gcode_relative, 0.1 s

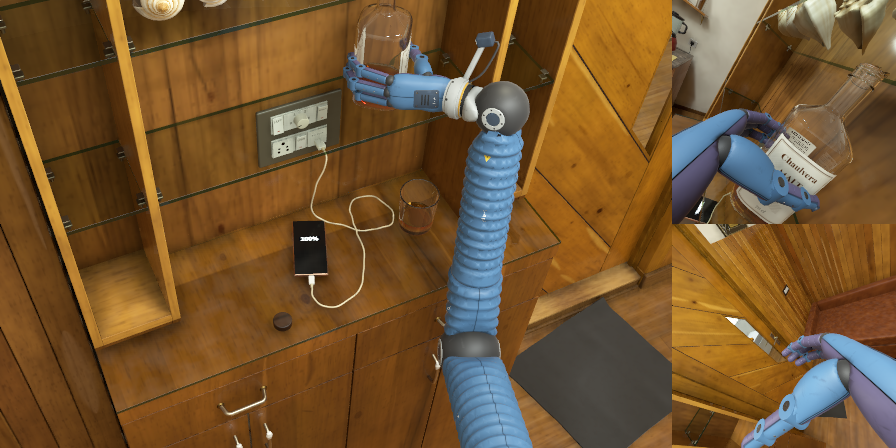R 574 -56 555, 51 80 -30, 76 -59 -27, 116, tips 15 -27 139, 23 111 142, 6 111 142, -11 111 137. L 698 689 437, 70 70 -15, 71 -70 0, 90, tips 15 11 143, 23 -94 142, 5 -95 142, -11 -95 138. Camera -402 411 1331, 62 19 -76, 33 -94 3

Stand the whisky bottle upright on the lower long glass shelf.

T2 G91 G1 X0.0 Y0.5 Z-1.3 A0.0 B0.0 C0.0 S74.8
